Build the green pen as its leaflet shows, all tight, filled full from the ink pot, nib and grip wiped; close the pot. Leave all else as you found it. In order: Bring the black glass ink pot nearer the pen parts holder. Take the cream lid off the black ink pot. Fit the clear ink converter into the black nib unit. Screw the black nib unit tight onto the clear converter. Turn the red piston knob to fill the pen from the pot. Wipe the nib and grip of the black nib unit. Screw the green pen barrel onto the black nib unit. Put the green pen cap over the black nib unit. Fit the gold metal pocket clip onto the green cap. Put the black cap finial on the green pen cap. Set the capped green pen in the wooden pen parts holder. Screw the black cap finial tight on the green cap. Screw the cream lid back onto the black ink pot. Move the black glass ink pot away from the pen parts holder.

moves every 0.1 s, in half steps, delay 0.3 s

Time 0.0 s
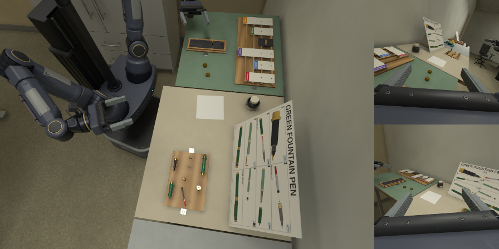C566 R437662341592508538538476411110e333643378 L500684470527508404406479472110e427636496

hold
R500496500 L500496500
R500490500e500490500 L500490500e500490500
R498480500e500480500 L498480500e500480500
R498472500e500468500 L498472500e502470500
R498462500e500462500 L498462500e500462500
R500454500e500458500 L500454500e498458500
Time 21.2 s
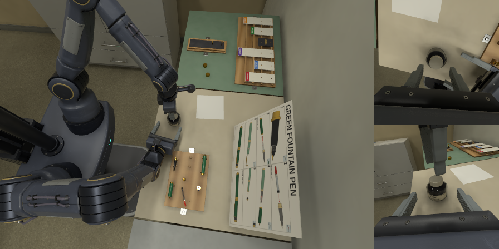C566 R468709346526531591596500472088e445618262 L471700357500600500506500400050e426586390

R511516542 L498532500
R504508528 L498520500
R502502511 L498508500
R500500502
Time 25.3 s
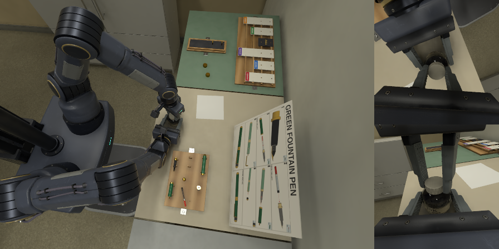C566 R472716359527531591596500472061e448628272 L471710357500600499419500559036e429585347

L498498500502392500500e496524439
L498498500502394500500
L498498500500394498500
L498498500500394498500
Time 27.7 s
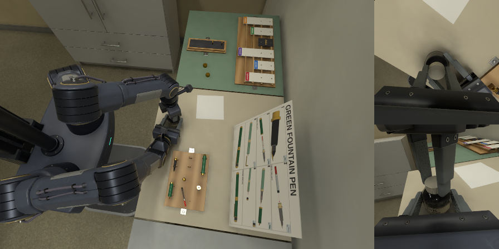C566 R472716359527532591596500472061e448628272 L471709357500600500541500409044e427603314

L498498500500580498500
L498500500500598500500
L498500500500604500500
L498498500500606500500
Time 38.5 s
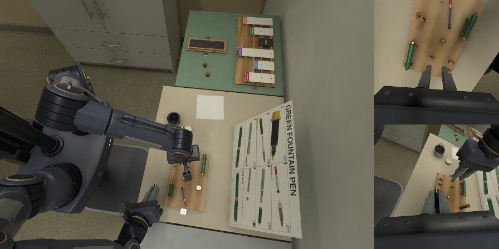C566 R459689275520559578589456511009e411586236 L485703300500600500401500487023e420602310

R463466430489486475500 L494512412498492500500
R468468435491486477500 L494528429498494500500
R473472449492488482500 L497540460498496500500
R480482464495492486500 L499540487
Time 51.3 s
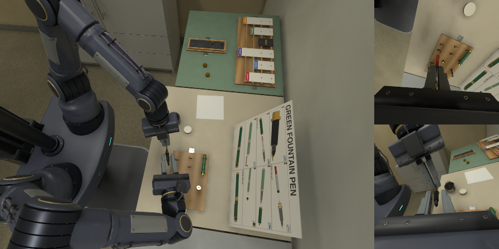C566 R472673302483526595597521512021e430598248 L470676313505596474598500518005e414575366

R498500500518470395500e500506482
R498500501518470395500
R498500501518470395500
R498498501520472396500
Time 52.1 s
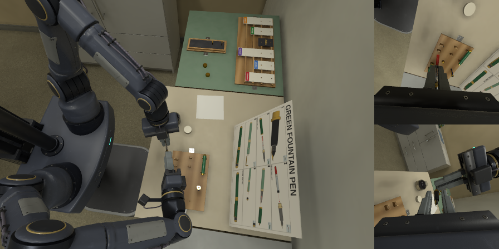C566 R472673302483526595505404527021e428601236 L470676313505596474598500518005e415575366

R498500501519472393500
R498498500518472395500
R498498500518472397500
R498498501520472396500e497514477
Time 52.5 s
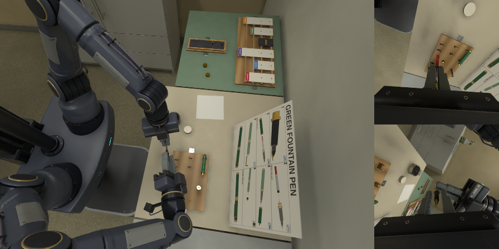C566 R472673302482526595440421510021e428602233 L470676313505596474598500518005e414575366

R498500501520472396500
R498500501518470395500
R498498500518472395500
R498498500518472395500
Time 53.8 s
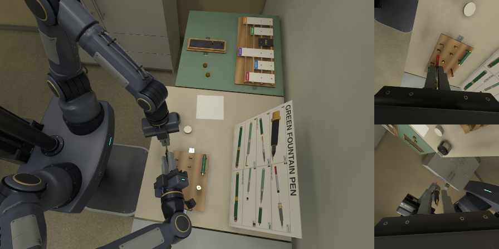C566 R472673302482526595429564469021e425610219 L470676313505596474598500518005e415575366

hold
hold
R498500500497506522500
R498500500487518563497e505484524
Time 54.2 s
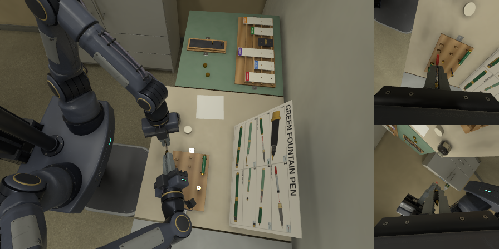C566 R472673302482526595429564469008e425610219 L470676313505596474598500518005e414575366

R498498501482526596500
R498498501479530608500
R500498502479530606500
R498498500480530604500
R498498500481530607500
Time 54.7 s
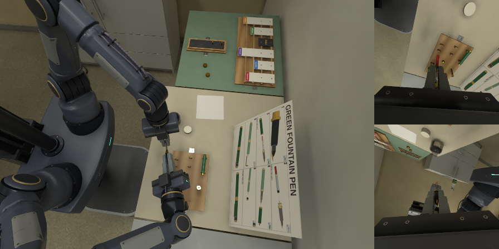C566 R472673302482526595408529475008e426608223 L470676313505597474598500518005e414575366

R498500501481528607500e511486533
R500500502482528605500
R498498501479528606500
R498498500479530608500
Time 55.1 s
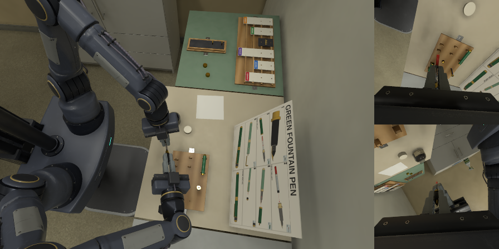C566 R472673302483526595412452497008e426604229 L470676313505596474598500518005e414575366

R498498500482530605500
R498500500481530607500
R498500501481530608500
R498498501479528606500e507494532
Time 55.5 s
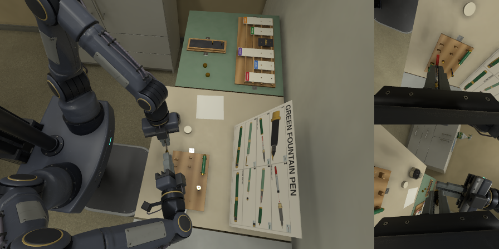C566 R472673302482526595471406521008e428601235 L470676313505596474598500518005e415575366

R498498500479528606500
R498498501482530605500
R498498500481530607500
R498500500481530608500
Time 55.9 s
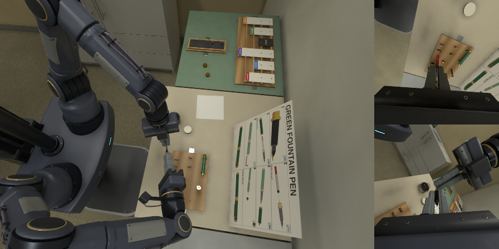C566 R472673302482526595558425532008e429600242 L470676313505596474598500518005e414575366

R500500502479530608500e508496529
R498498501479530606500
R498498500482530605500
R498498500481530608500
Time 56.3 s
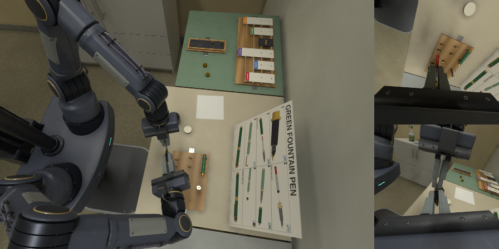C566 R472673302482526595596482523008e430599245 L470676313505596474598500518005e414575366

R498498500481530608500e506502526
R498498500479530606500
R498500501479530608500
R498498500481528607500
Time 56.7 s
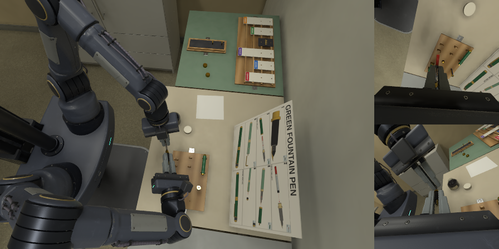C566 R472673302483526595582557499008e431598250 L470676313505596474598500518005e415575366

R498500500481530608500
R498498500480530604500e504502526
R498498500479530606500
R498498501485522583500
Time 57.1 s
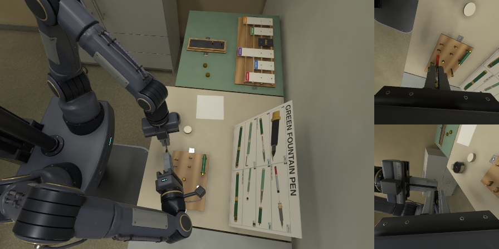C566 R472673302482526595506597475008e431598255 L470676313505596474598500518005e414575366

R498500500492512543500
hold
hold
R498498500500500500500
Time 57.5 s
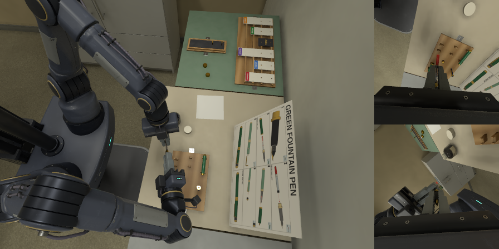C566 R472673302482526595446578468008e432598259 L470676313505596474598500518005e414575366

hold
hold
R498498500500500500510
hold
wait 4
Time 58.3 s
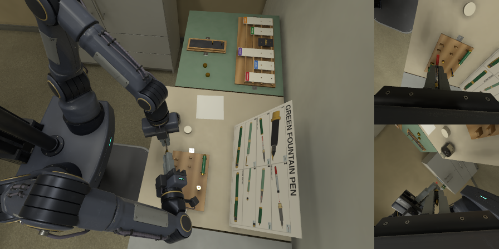C566 R472673302482526595441574469008e432598259 L470676313505596474598500518005e414575366

R498500501504494476500
R498500501511482435500
R498498500518474406500
R498498500520472398500e500502484
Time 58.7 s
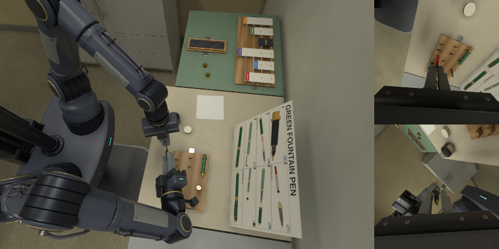C566 R472673302482526595442575469018e432598259 L470676313505596474598500518005e414575366

R498498500518472395500
R498498501519470393500
R498498501519470393500
R498500500520472396500
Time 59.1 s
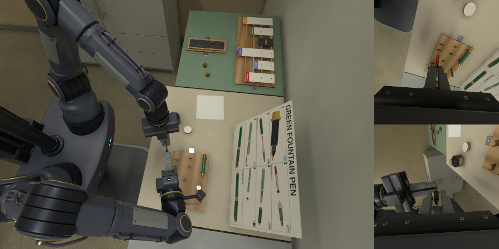C566 R472673302483526595516596476018e431598255 L470676313505596474598500518005e414575366

R498500500520472396500e500502484
R498498500518472395500
R498498501518472395500
R498498500518470395500
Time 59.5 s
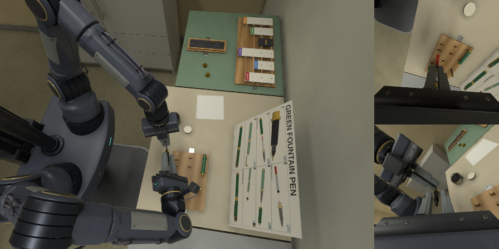C566 R472673302483526595575565496018e431598251 L470676313505596474598500518005e414575366

R498498500518470395500
R498498500518470395500
R498500501520472396500e498506481
R500500502520472396500
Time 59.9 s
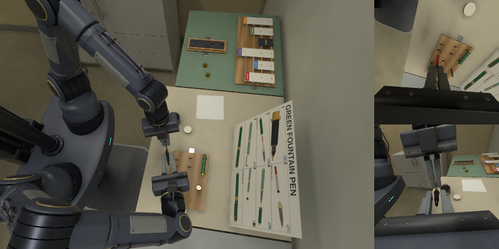C566 R472673302482526595598495520018e430598247 L470676313505596474598500518005e415575366

R498500501519470393500
R498498500518470395500
R498498500518472395500
R498498500521472394500
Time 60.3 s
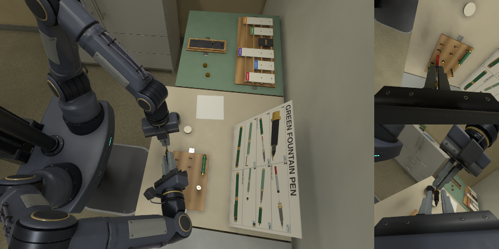C566 R472673302483526595561427531018e429600242 L470676313505596474598500518005e414575366

R498498500519470393500e499508479
R498498501518470395500
R498498501518472397500
R498500500520472396500
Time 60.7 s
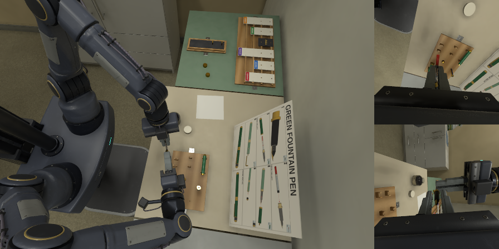C566 R472673302483526595486404524018e428601236 L470676313505596474598500518005e414575366

R498498500520472396500
R498500501519472393500e497514479
R498498501518472395500
R498498501519470393500
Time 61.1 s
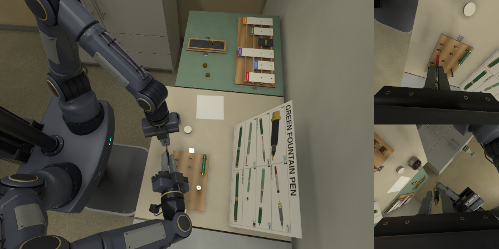C566 R472673302482526595421439502018e427603231 L470676313505596474598500518005e415575366

R498498500515478419500
R498500500508488457500
hold
hold
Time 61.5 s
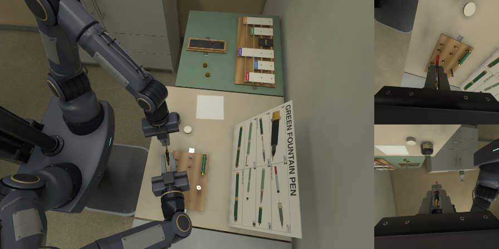C566 R472673302482526595404515478018e426607224 L470676313505596474598500518005e414575366

R498498501500500500488
hold
hold
hold
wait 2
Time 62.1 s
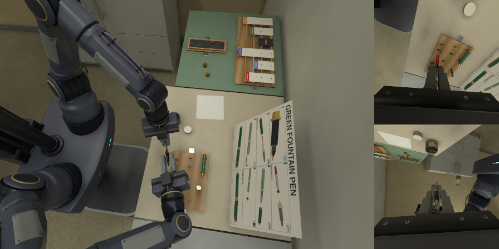C566 R472673302482526595405521477018e426607224 L470676313505596474598500518005e414575366

R498498501495506523500
R498498501487518563497
R498498501483526592500
R498498501482528603500e507484530
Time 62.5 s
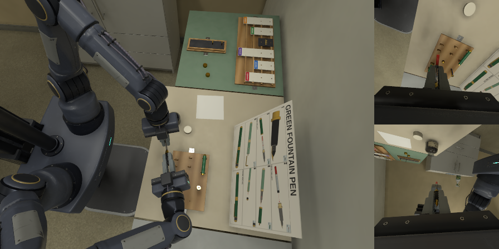C566 R472673302482526595405520477008e426607224 L470676313505596474598500518005e414575366

R500500502482528605500
R500500502480528604500
R498500501480528604500
R498498500480530604500
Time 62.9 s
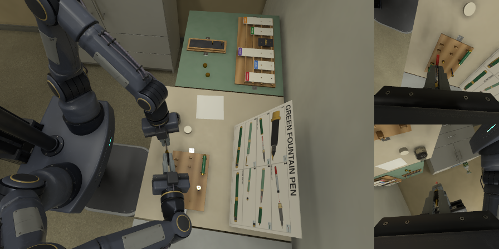C566 R471673302483526595408462493008e427604229 L470676313505596474598500518005e414575366

R498498501482530605500
R498498501482528603500e507492530
R498498501482528605500
R500498502479528606500
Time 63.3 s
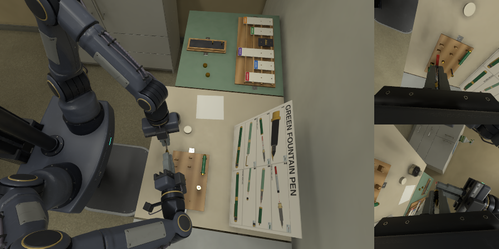C566 R472673302483526595460410518008e428602234 L470676313505596474598500518005e415575366

R498500501479528606500
R498500500482530605500
R498500500482530603500
R498498500480530604500e506496528
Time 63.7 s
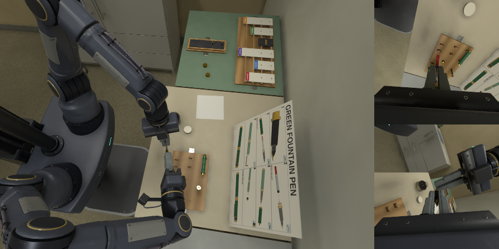C566 R472673302482526595536412531008e429600240 L470676313505596474598500518005e414575366

R498498501479528606500
R498498501481528607500
R498500501482530605500
R498500500480530604500
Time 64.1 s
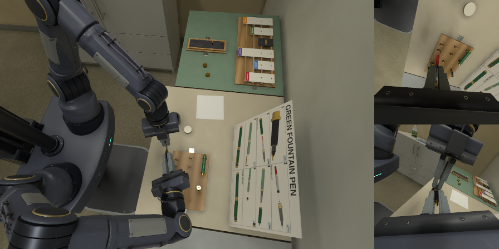C566 R472673302483526595591467526008e429599244 L470676313505597474598500518005e415575366

R498498500480528602500e506498526
R498498500482528605500
R498498501482528605500
R498500501480528602500
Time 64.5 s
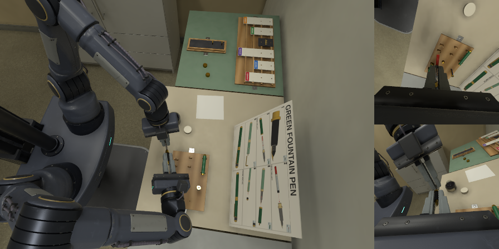C566 R471673302483526595590544504008e430598249 L470676313505597474598500518005e414575366

R498498501480528604500
R498498500479530606500e504502526
R498498500479530606500
R498500501480530604500
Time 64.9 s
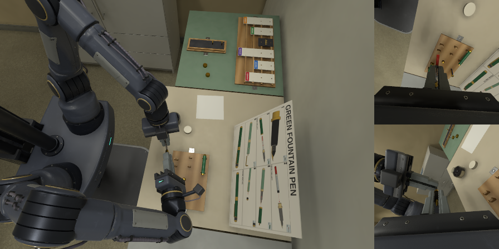C566 R472673302482526595525594479008e431598255 L470676313505597474598500518005e415575366

R498500500485522581500
R498500500492512541500
hold
R498498500500500502500
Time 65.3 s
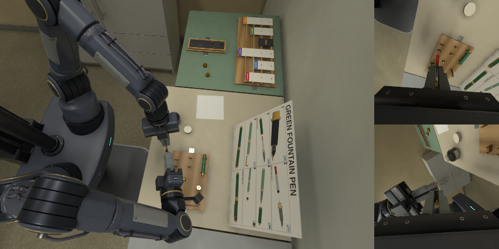C566 R472673302483527595450581468009e432598259 L469676313504597474598500518005e415575366

hold
hold
L498498500500500498511
hold
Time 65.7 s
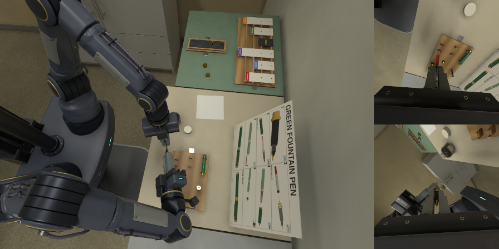C566 R472673302482526595442575468009e432598259 L470676313504596474598501518005e415575366

hold
hold
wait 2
R498498501505494479500 L498500501
R498498501512484439500e501500494 L498504501
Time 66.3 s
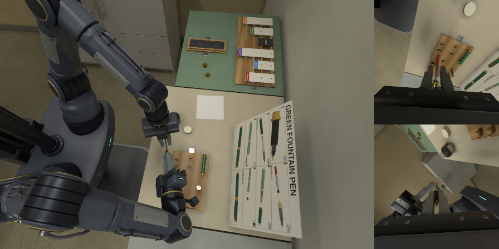C566 R472673302482526595441574468009e432598259 L470676313505596474598500518016e415575366

R498498500517476408500 L498506500
R498498501518472397500
R498500500515478417500
R498498500508488459500
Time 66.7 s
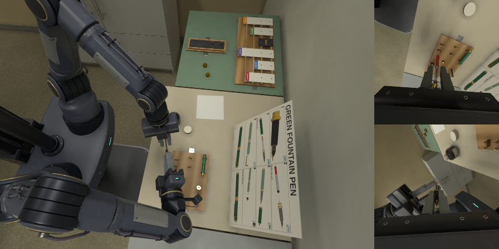C566 R472673302483526595466589470009e432598258 L469677313505596474598500518016e415575366

L500498502
R498498501
L498498501500500500485
hold
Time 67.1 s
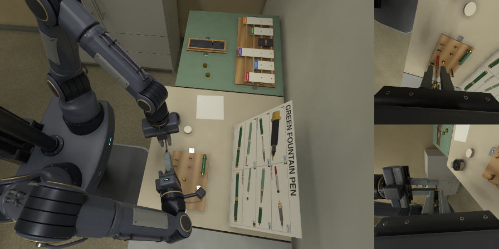C566 R472673302482526595514596476009e431598255 L470677313505596474598500518016e415575366

hold
hold
hold
hold
